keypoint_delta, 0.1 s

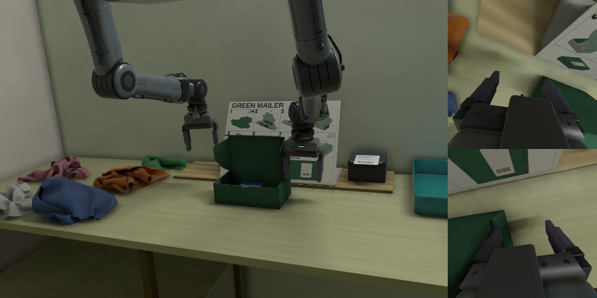R 218 444 1253, 0 100 9, 93 3 -38, 94. L -104 374 1444, 4 100 9, 98 -2 -20, 94. Base. Camera 525, -2 26 97, 100 8 0

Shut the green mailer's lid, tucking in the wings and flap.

R495508501505504501513496495 L543496491500500501498500494 B500500500
